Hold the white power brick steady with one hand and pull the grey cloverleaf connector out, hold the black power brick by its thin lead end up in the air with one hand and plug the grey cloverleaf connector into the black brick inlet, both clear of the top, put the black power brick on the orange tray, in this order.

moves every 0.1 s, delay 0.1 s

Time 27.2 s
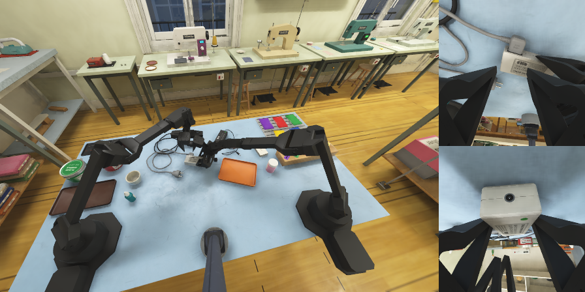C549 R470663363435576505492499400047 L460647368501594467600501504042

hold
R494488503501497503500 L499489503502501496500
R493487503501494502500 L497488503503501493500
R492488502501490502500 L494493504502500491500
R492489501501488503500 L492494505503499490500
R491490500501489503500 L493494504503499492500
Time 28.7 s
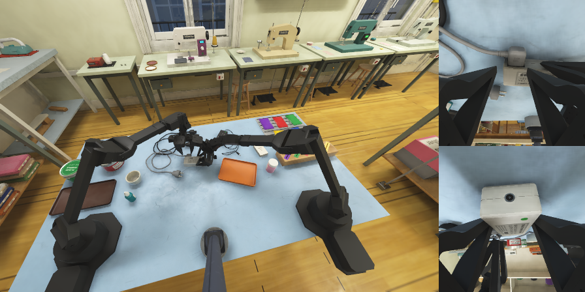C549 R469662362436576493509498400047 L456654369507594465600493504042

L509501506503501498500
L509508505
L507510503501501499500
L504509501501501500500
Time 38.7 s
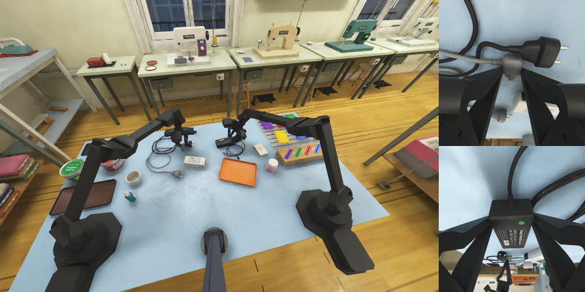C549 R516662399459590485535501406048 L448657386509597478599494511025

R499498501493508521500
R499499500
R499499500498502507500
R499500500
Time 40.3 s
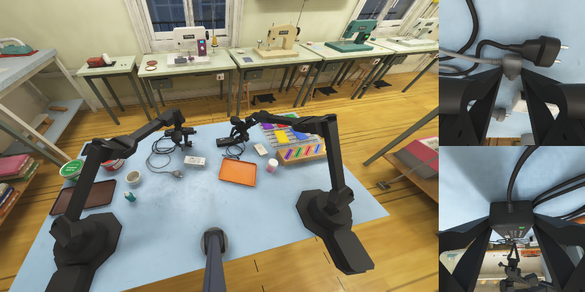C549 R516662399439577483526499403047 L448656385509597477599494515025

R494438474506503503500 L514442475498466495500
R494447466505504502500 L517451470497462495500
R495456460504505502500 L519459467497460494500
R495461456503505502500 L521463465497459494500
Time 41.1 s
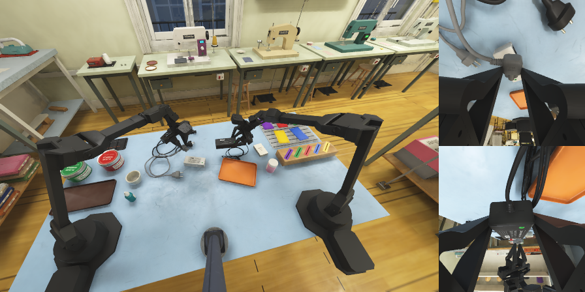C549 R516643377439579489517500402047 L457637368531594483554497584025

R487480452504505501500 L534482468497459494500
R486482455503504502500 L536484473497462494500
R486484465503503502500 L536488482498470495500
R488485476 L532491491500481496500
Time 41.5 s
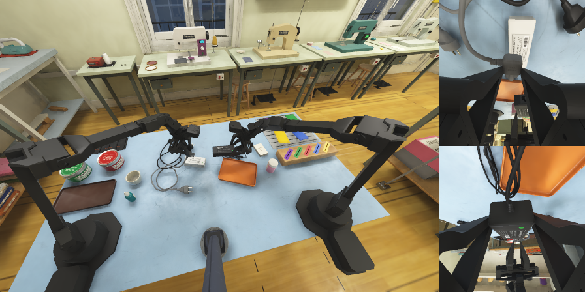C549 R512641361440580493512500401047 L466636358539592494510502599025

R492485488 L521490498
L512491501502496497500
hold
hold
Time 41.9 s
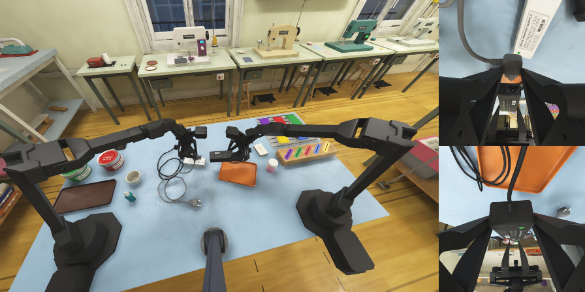C549 R510641355441580494511500401047 L473636354541591499494504600025

hold
hold
hold
hold
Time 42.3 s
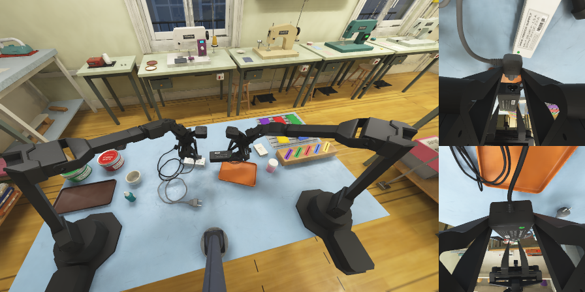C549 R510641355441580494511500401047 L473636355541591499494504600025

hold
hold
hold
L511491504501499497500
L517491506501499496500
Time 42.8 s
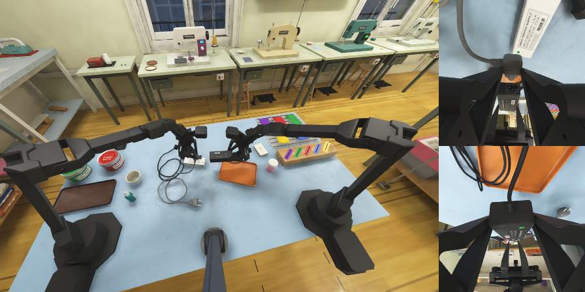C549 R510641355441580494511500401047 L473636355541591499494504600025

L523492506501500495500
L526492504501502496500
L523491503
L519491502
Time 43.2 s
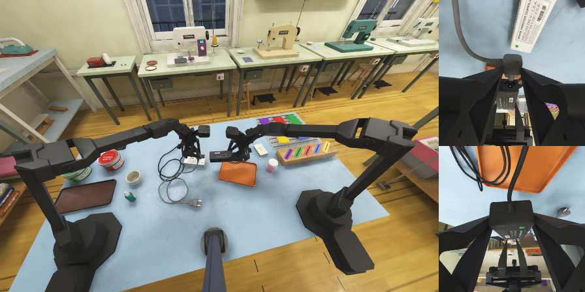C549 R510641355441580494511500401047 L478637356543590499494504600025

L513490501502500498500
hold
hold
hold
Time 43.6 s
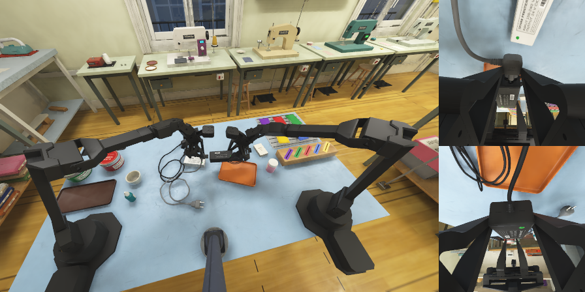C549 R510641355441580494511500401047 L481637356543590499496504600025

hold
L508490502
L510490501501499499500
L511490501
L512490499501500500500
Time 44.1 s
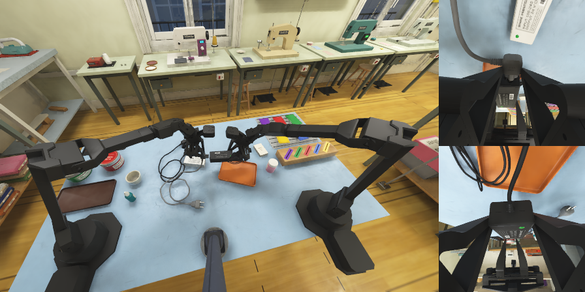C549 R510641355441580494511500401047 L482637357543590499495503600025

L511491500
L510491500
R499484504503502504500 L510491497501501498500
R499484506 L510490496
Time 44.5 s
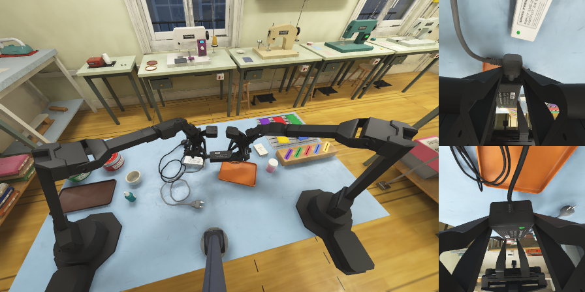C549 R510641355441580494511500401047 L484637356541591499496503600025

R498484501502501504500 L507490500501499498500
R497485496502499503500 L505489505501498497500
R498485497 L505489504
R498485500502500503500 L506489501501500498500
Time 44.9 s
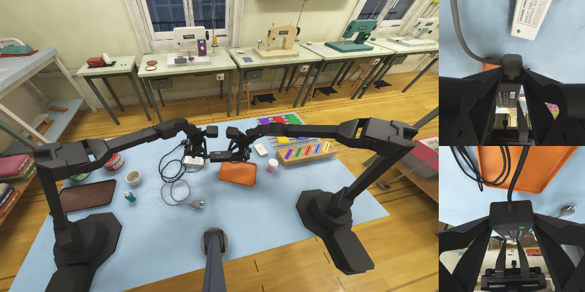C549 R510641355440580494511501401047 L484637356541591499496503600025

L506489500
hold
R498485501
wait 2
R493484495502499504500 L517487493502501496500
R489483490503497504500 L527485487503503495500
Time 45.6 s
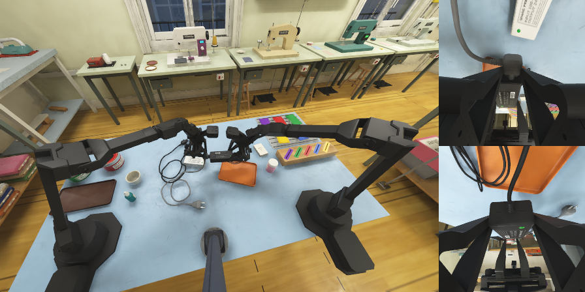C549 R510641355441580494511501401047 L484637356541591498496504600025

R485481485503496505500 L535483481503504494500
R481480481503495505500 L541482476503506493500
R479479478503494506500 L543481472503506492500
R477479476503492506500 L546480468503507492500
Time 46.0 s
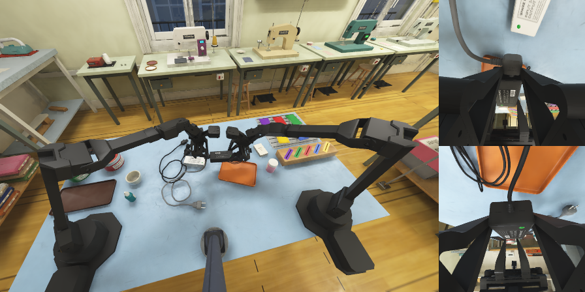C549 R510641355441580494510501401047 L486637356541591499496503600025

R475478474 L547479465503508492500
R475479474 L544479465503508492500
R481481480503494505500 L533482474502506494500
R488483488502496505500 L519484486501503496500
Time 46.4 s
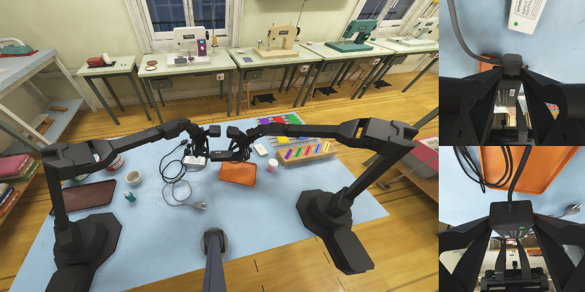C549 R511641356441581495509501400047 L487637357541591500495502600025

R496484496502498504500 L506488496500501497500
R502485503502500503500 L495491504499499499500
R504486505501501503500 L493491507499498499500
hold
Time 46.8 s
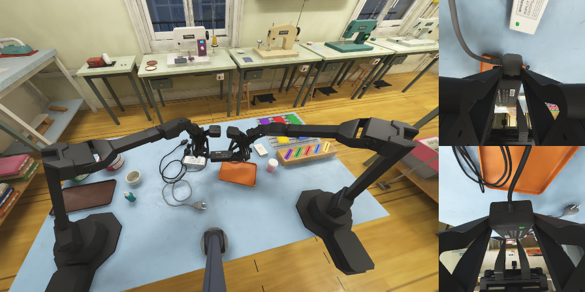C549 R511641355441580494510501401047 L487637357541591499495503600025

R501485504502501503500 L497490506501499499500
R499485502 L501489504502499498500
R498485502 L502489503502500498500
hold
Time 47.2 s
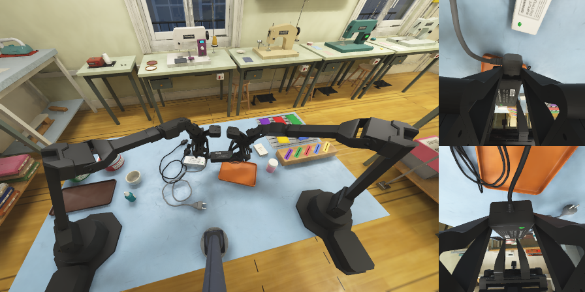C549 R511641355441580494511500401047 L487637356541591498495504600025

L503489503
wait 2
R493484495503498504500 L515487494502502496500
R488482488503497505500 L526484485503504495500
R483481483503495505500 L534483477503505493500
R479479478503494506500 L541481470504507492500
R476479474503493506500 L545480465
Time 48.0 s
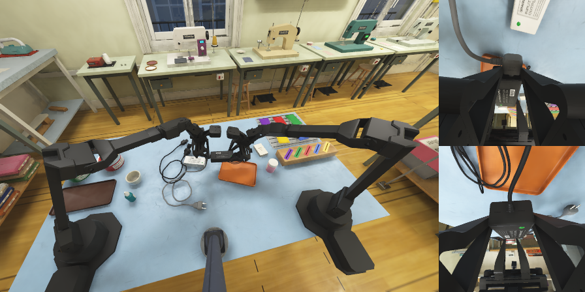C549 R511641355441580494510500400047 L487637357541591498496504600025

R474478471504491506500 L548479459503509491500
R472478469 L549479457
R473478470503491506500 L547479458
R479480477502493506500 L534482470501507493500
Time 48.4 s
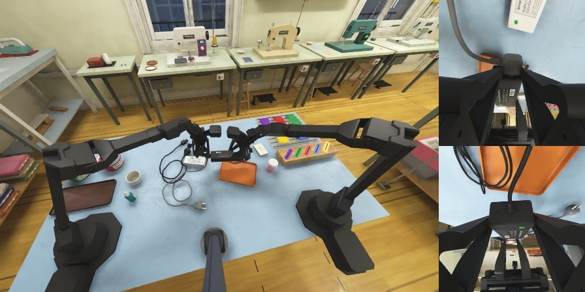C549 R511642356441581495509501400047 L488637357542591500495502600025

R486483487502496505500 L519485484500503496500
R494484496501499504500 L505488495499501498500
R500485503501501503500 L494490504499498499500
R502486505 L492491507499497499500
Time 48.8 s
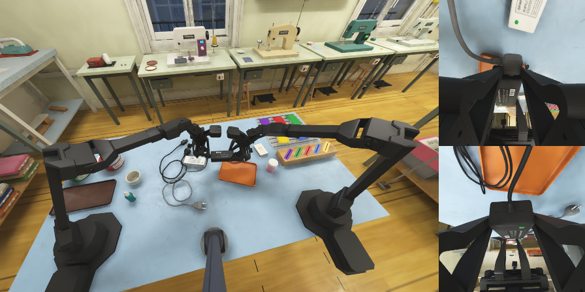C549 R511642355441581495509501400047 L487637357541591499495503600025

hold
R500485505502501503500 L497489505501498499500
R497484503502500503500 L502488501501499498500
R497484502 L503488501
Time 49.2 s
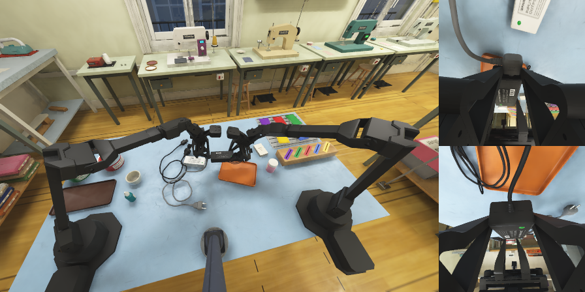C549 R511642355441580494510500400047 L487637357541591498495504600025

L503488501
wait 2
R492484496503499504500 L515486492502502496500
R487484489503497504500 L526484483503504495500
R483483483503495505500 L534482476503505493500
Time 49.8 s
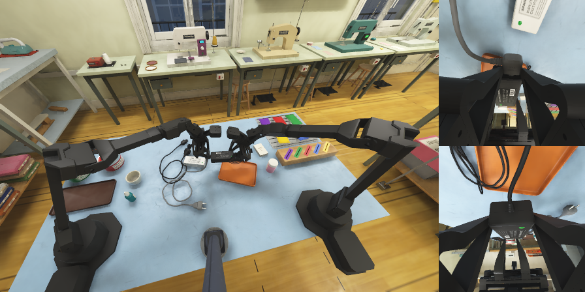C549 R511642355441581494510500401047 L487637356541591498495504600025

R479482478503494505500 L541480470504507492500
R477480475503493506500 L546479465503508491500
R474479471503492506500 L550479460503509491500
R473479470 L551478458
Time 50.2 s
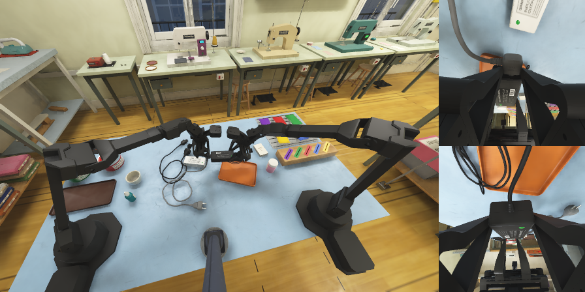C549 R511642355441581495509500400047 L488638357541591499495503600025

R474479471 L548478459
R481480479502494505500 L533481472501506493500
R489483489501497504500 L518483486500502496500
R496485498501499504500 L504487498499500498500
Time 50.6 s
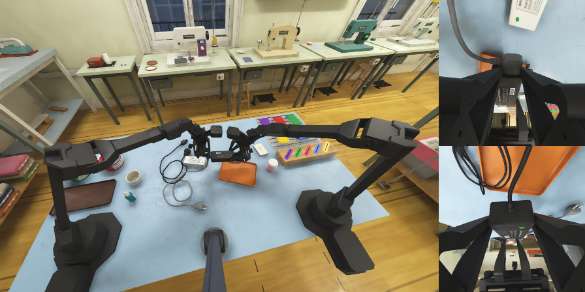C549 R511642355441581495509500400047 L489638357542591500495502600025

R502487505501501503500 L492489508499497499500
R504488508501502502500 L490490512499497499500
L491491512
R502488507501502502500 L495490509501498499500
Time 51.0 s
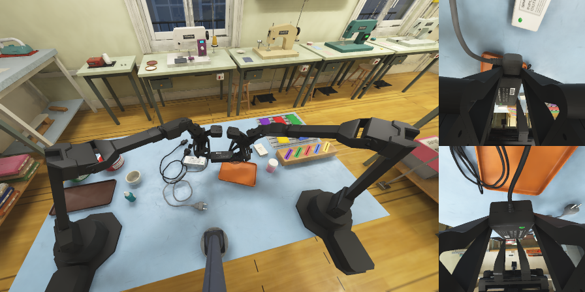C549 R511641355441580494510500400047 L488637356542591498495505600025

R500487505502501503500 L499489507502499498500
L500489506
R499487505
hold
hold
L500489506502499498511
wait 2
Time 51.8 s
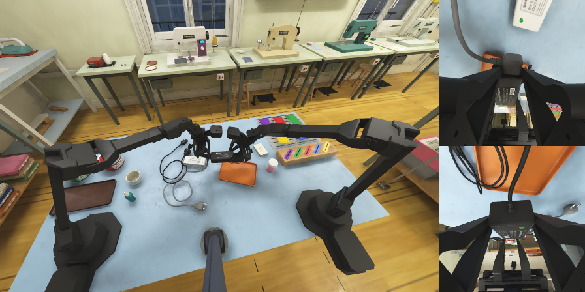C549 R511641354441580494510499401047 L488637356541591497495505600032

hold
R501487500502504502500 L496484502
R505488497503510501500 L485474498503499497500
R511489492503518498500 L471469495501494498500
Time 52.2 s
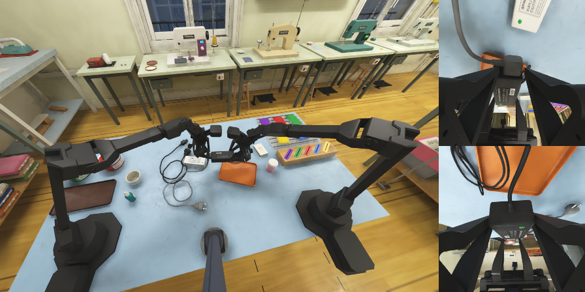C549 R512642355441581494507499400047 L488637357541591497495505600036

R516490487504525496500 L458465492500485499500
R517491487504526496500 L451469492496472501500
R516492489504523497500 L450478491493461503500
R514492493505518498500 L451485489491454505500
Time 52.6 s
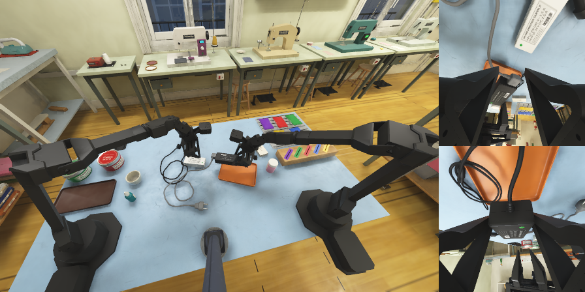C549 R517643351448585509479498402047 L475633354539592500475510596036

R513493495504516499500 L452490487490451506500
R516497493504515499500 L453494486489450507500
R521504489504516498500 L454497487489449508500
R524512487503514498500 L455500487489449508500
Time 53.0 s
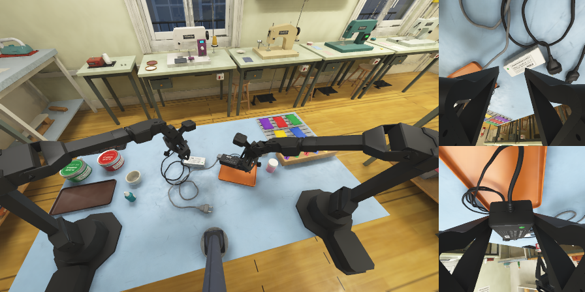C549 R523646348456588520459500409047 L460634349528596505426518565036

R522519487503508498500 L455504487489449508500
R516520491 L457508488489449508500
R508518495 L458512490488449508500
R503516498 L463514492489453507500
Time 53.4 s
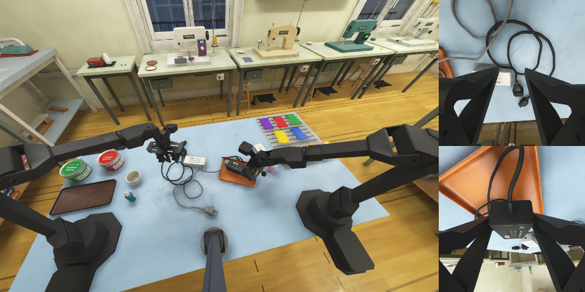C549 R530654344462589525449503414047 L446638345514599503401514509036

R501518499 L471515494491463506500
R501516499 L481512495494475505500
R501512499 L490507497496487503500
R502511499
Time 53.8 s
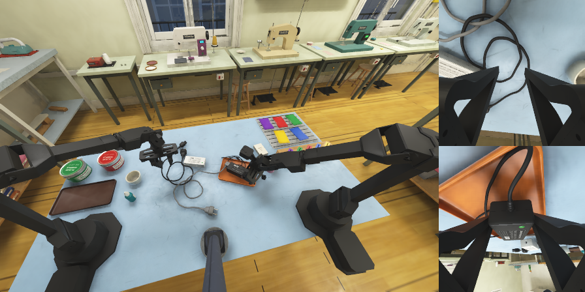C549 R531659343460588526449503414048 L438644343507600497406505467036

R502510499
R501509499 L499499500500499500500
hold
R501504499
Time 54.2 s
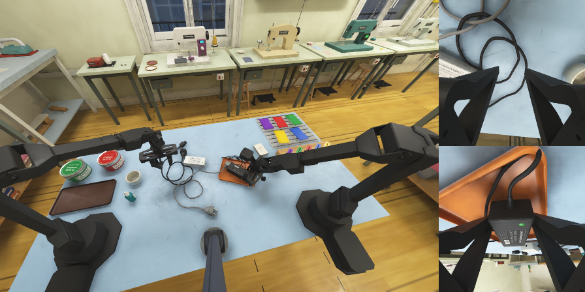C549 R531661343460588527450503414048 L437645343506600495406504465036

R502504499499500499500
hold
hold
L496508504501508499485
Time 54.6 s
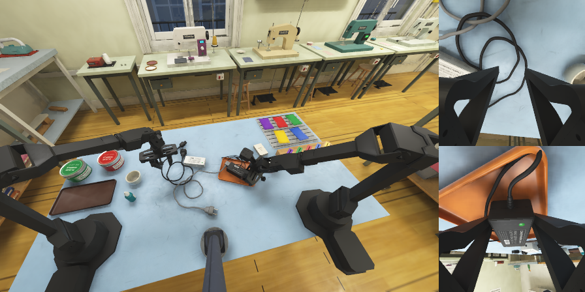C549 R531661343460588527450503413047 L437645343506600495406504465036

L493518507502517499500
L491527510503524498500
L490532510502524498500
L492534510502519498500
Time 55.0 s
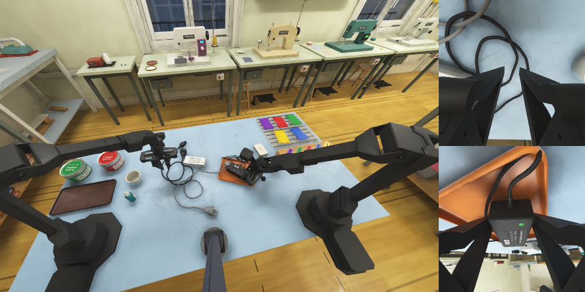C549 R531661343460588526450503413047 L435651345506600496401505484021

L494534508501513498500
L496528507501507499500
L498521504501503499479
hold
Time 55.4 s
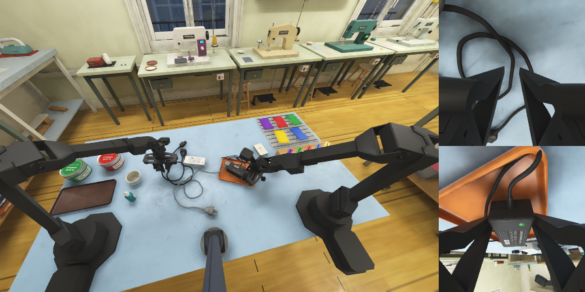C549 R531661343460588526450503413047 L433661347506600495400506499021

L500505502
hold
L500500501
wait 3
L500481506504499499500
L499461511507499498500
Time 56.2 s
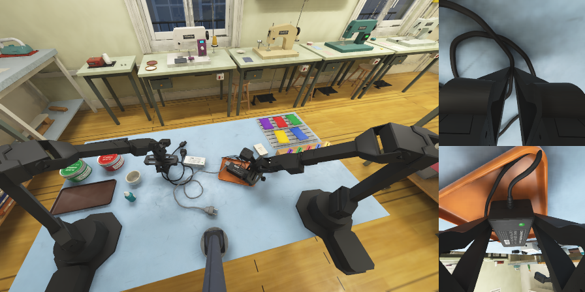C549 R531661343460588526450503413047 L433663347507600496400507500005

L495441516509499498500
L492427521512499497500
L487423523513500497500
L483422524514500498500
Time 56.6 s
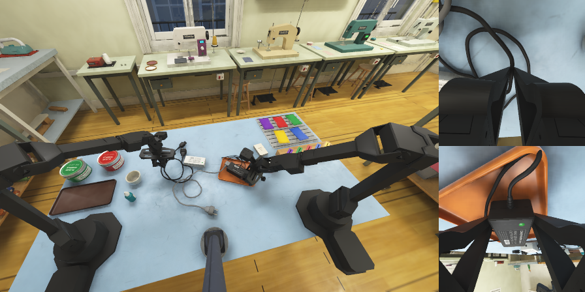C549 R531661343460588526450503413047 L431650350507600502400507500005

L482421523514502498500
L482421521515503498500
L480421521516504498500
L479422521517505497500
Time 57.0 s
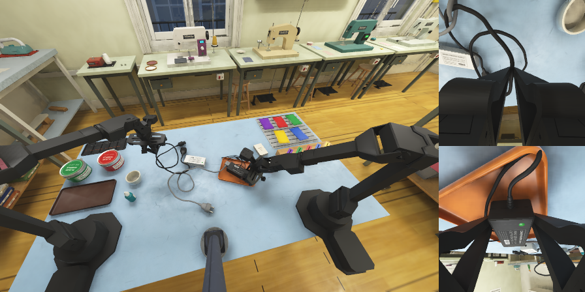C549 R531661343460588526450503413047 L426630355508599513400507504005

L477423524518506497500
L475425526518506497500
L472428529518506497500
L470432531517505497500
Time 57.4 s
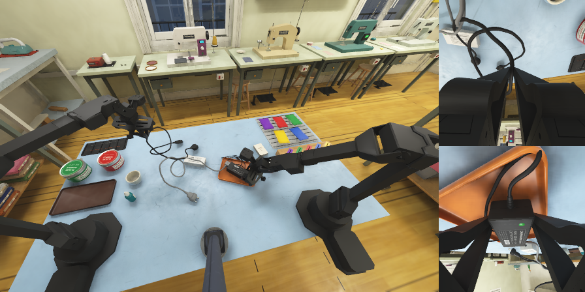C549 R531661343460588526450503413047 L420610362511596526401508513005

L468439534516505497500
L466444537515504497500
L464448541515504497500
L462453543514503497500
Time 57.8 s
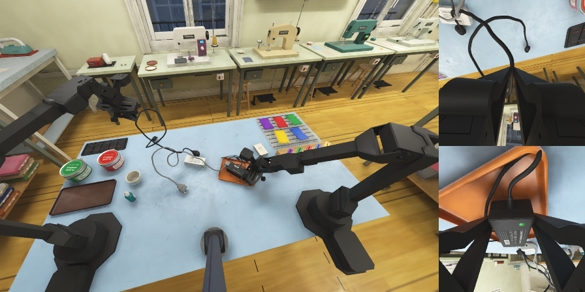C549 R531661343460588526450503413047 L412595372516591539403508521005

L465460538512502497500
L470466529510501497500
L480475518
L488482510
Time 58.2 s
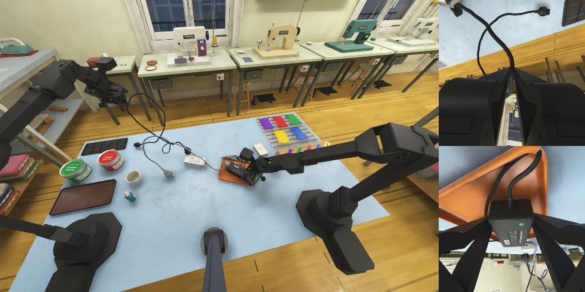C549 R531661343460588526450503413047 L402585383520586547404509525005

L493487505504499500500
L494488503
hold
hold
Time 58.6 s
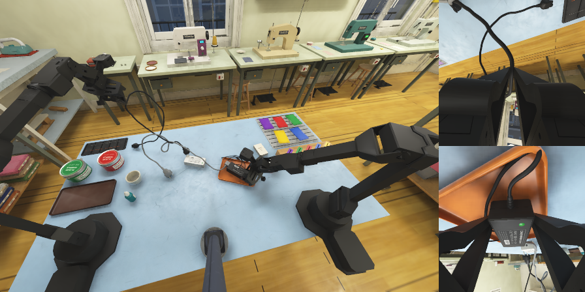C549 R531661343459588526450503413047 L402584384521586547404509526005

L493480501506499500500
L492469498509499500500
L490457497513498499500
L489446495516497498500
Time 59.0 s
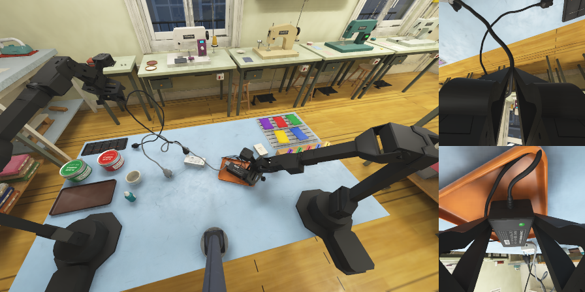C549 R531661343459588526450503413047 L402583385521585548404509526005

L487437494518497498500
L485435495519497497500
L485435496519496498500
L487435496519497498500
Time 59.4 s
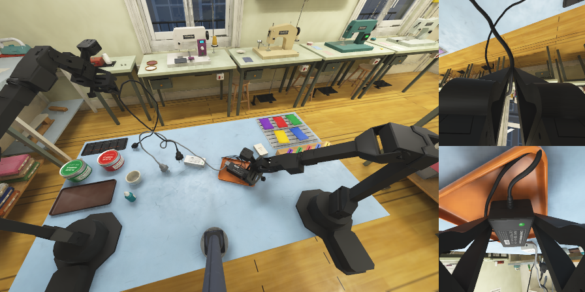C549 R531661343460588526450503413047 L400571384522578559404508525005

L491442494516497498500
L494450493514498498500
L495461493
hold
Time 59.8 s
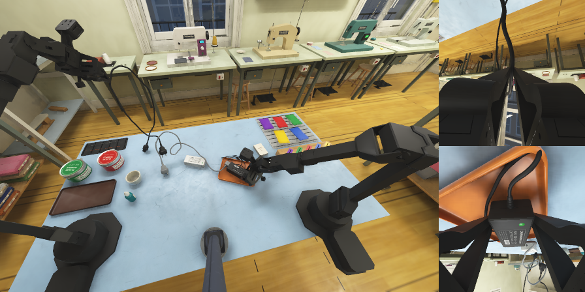C549 R531661343460588526450503413047 L398560384522570568403506524005

hold
hold
hold
hold
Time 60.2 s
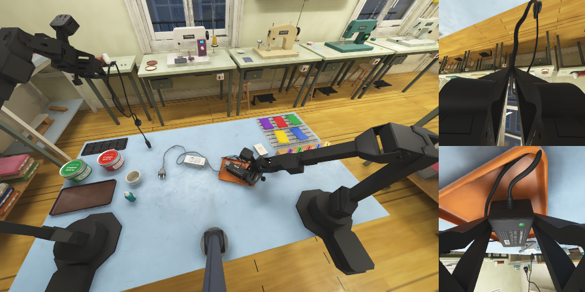C549 R531661343460588526450503413047 L398558384521569569403506524005

hold
hold
hold
hold
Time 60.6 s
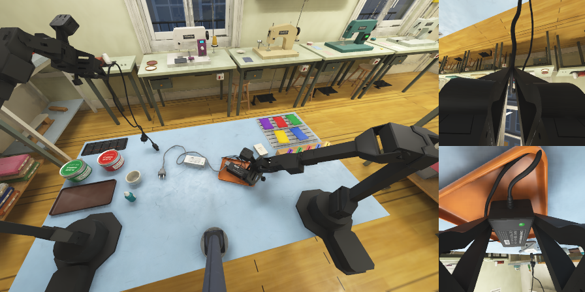C549 R531661343460588526450503413047 L397558384521569569403506524005

hold
hold
hold
hold
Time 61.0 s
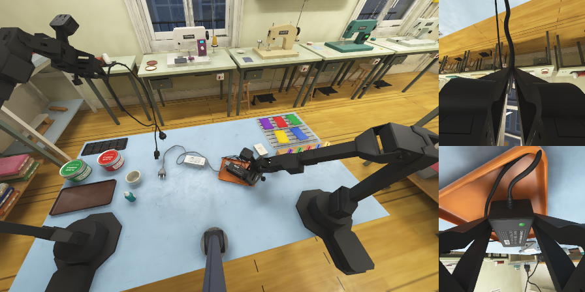C549 R531661343460588526450503413047 L397558384521569569403506524005

hold
hold
hold
hold
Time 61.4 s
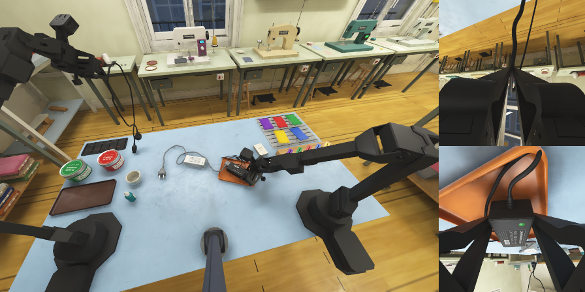C549 R531661343460588526450503413047 L397558384521569569403506524005

hold
hold
hold
hold
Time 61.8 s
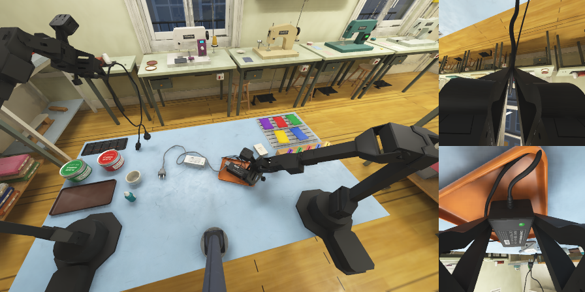C549 R531661343460588526450503413047 L397558384521569569403506524005

hold
hold
hold
hold
